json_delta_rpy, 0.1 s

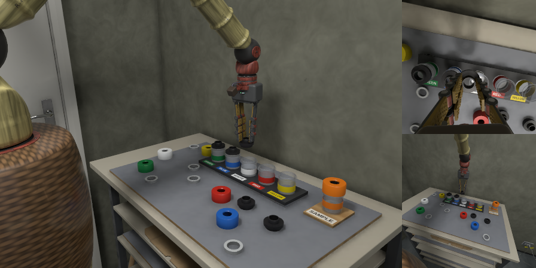R 759 -10 1002, 1 0 -100, 21 -98 0, 27. Base. Camera -14 -751 1360, 58 75 -31, 78 -62 -3

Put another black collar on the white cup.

{"arm": {"position": {"x": -5.1, "y": -8.5, "z": -4.8}, "grip": 0.16}}
